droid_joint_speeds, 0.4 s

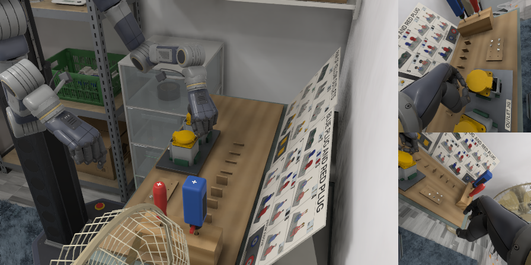R joints 22 -3 17 134 24 -99 -28, 333 -309 195, 0 0 -100, 100 0 0, 26, tips 15 18 124, 15 75 125, 6 43 74, -10 41 66, -21 39 60. L joints 15 30 -46 84 33 -73 -17, 494 5 105, -6 3 -100, -64 77 6, 0, tips 18 -35 106, 19 -54 107, 7 -43 71, -10 -41 63, -22 -39 57. Torso joints 666. Base. Camera 817 -887 743, -28 78 -55, 95 33 -1

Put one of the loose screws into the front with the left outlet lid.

[0.00, 0.00, 0.00, 0.00, 0.00, 0.00, 0.00, 0.73, 0.000, 0.000, 0.000, 0.000, 0.000, 0.000, 0.000, 0.000, 0.000, 0.000, 0.000, 0.000, 0.000, 0.000, 0.000, 0.01, -0.02, 0.00, -0.02, -0.01, 0.03, -0.02, 1.00, 0.000, -0.003, 0.000, 0.001, 0.000, 0.003, 0.000, 0.000, 0.000, 0.000, 0.000, 0.000, 0.000, 0.000, 0.000, 0.000, 0.000, 0.000, 0.000]
